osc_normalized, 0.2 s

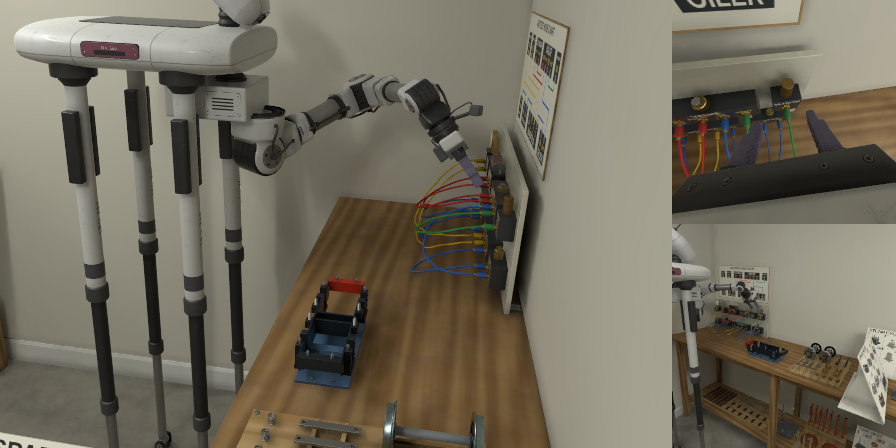R 776 -93 292, 62 -16 -77, 0 -98 20, 60. Base. Camera 670 -1492 717, -14 92 -37, 99 16 4

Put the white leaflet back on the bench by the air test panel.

[-0.014, -0.281, 0.053, -0.066, -0.001, 0.002, -0.10, 0.000, 0.000, 0.000]
